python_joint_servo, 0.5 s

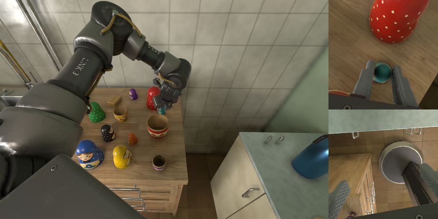R joints 146 39 -109 135 -70 42 -122, 356 -240 301, 0 0 -100, -78 -63 0, 110. L joints 112 23 -133 104 -72 -10 42, 578 334 80, 29 41 -87, 82 -58 0, 26. Torso joints 772. Base. Head 31 43. Camera 122 43 564, 63 38 -68, 51 -86 0
right.servo_j([2.554, 0.672, -1.910, 2.359, -1.227, 0.738, -2.138])
right.gripper.move(0.110)
left.servo_j([1.958, 0.398, -2.323, 1.813, -1.264, -0.181, 0.729])
left.gripper.move(0.026)
torso.move(0.772)
base.move(0.000, 0.000, 0.000)
head.move(0.539, 0.749)

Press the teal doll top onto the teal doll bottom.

right.servo_j([2.553, 0.672, -1.910, 2.359, -1.227, 0.737, -2.138])
left.servo_j([1.935, 0.395, -2.330, 1.803, -1.252, -0.199, 0.731])
left.gripper.move(0.045)
